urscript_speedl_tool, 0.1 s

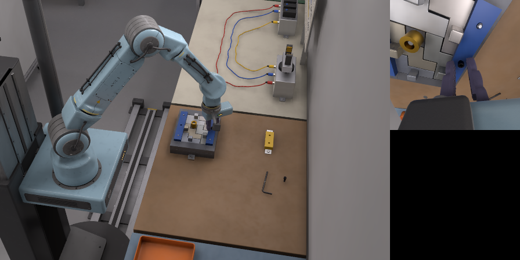R 77 1248 1287, 0 100 0, 92 0 39, 17. Base. Camera 2163, 1 70 71, 100 -2 0

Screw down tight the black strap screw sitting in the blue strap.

speedl(in_tool([-0.018, 0.005, 0.001, 0.00, -0.01, -2.08]), a=5)
rq_move(195)
set_base([0.000, 0.000, 0.00])
